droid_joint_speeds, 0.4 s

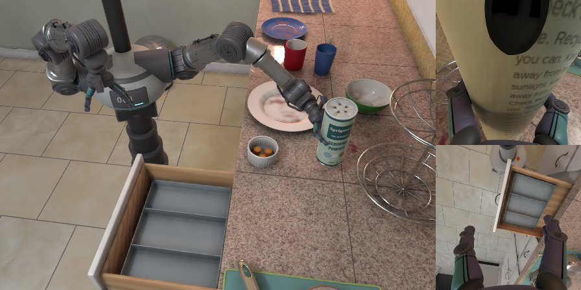R joints 150 -8 41 43 -15 -108 -55, 325 -22 449, 0 0 -100, 0 100 0, 83, tips 0 -50 96, 8 49 97, -8 49 97. L joints 140 29 -45 83 130 -46 -50, 424 530 325, 93 32 -20, 30 -95 -9, 63, tips 0 37 96, 8 -37 97, -8 -38 97. Torso joints 284. Camera 990 117 970, -68 12 -73, 19 98 -2

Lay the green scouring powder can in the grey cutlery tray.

[0.00, 0.00, 0.00, 0.00, 0.00, 0.00, 0.00, 0.00, 0.000, 0.000, 0.000, 0.000, 0.000, 0.000, 0.000, 0.000, 0.000, 0.28, -0.44, -0.11, 0.33, -0.63, -0.04, 0.05, 0.43, 0.000, 0.000, 0.000, 0.000, 0.000, 0.000, 0.000, 0.000, 0.000, 0.000]
